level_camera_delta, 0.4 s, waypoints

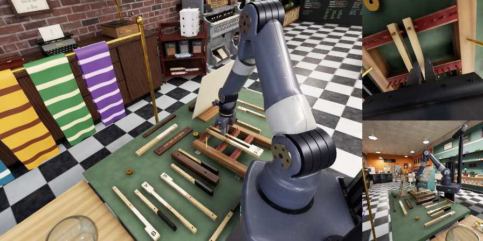R 175 656 720, 0 100 0, 68 0 74, 11. Base. Camera 712, -4 61 79, 100 6 0

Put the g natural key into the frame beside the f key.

R500500500500501500515 B500500500
